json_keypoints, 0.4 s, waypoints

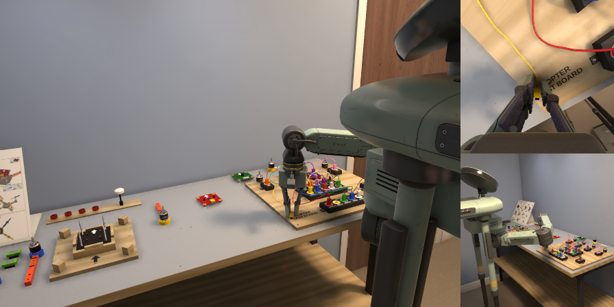R 610 -5 31, 0 0 -100, -62 -79 0, 13. Base. Camera -170 516 539, 88 -35 -31, -39 -92 -5
{"arm": {"points": [609.6, -5.5, 150.6, 619.6, 7.6, 30.6, 599.5, -18.1, 30.6]}, "base": [0.0, 0.0, 0.000]}

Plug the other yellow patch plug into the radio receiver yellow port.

{"arm": {"points": [614.7, -16.3, 206.3, 627.2, -5.1, 86.5, 609.3, -29.6, 86.2]}}
